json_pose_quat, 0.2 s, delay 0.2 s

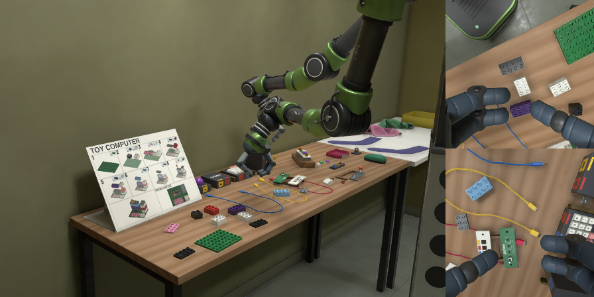R 558 -436 203, 0 0 -100, 100 0 0, 42, tips 0 -30 130, 12 29 131, -12 29 131. L 465 -33 180, 0 0 -100, 76 65 0, 19, tips 0 19 129, 12 -18 131, -12 -18 131. Base. Camera -21 1390 672, 38 -89 -26, -92 -40 2
{"right": {"position": [0.558, -0.436, 0.203], "rotation": [0.001, -0.707, -0.707, 0.000], "gripper": 0.042, "thumb": [0.000, -0.030, 0.130], "index": [0.012, 0.029, 0.131], "middle": [-0.012, 0.029, 0.131]}, "left": {"position": [0.465, -0.033, 0.180], "rotation": [0.001, -0.418, -0.908, -0.002], "gripper": 0.019, "thumb": [0.000, 0.019, 0.129], "index": [0.012, -0.018, 0.131], "middle": [-0.012, -0.018, 0.131]}, "base": [0.000, 0.000, 0.000]}

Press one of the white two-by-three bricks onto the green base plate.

{"right": {"position": [0.559, -0.436, 0.203], "rotation": [0.001, -0.707, -0.707, 0.001]}, "left": {"gripper": 0.020}, "base": [0.040, 0.083, -0.200]}
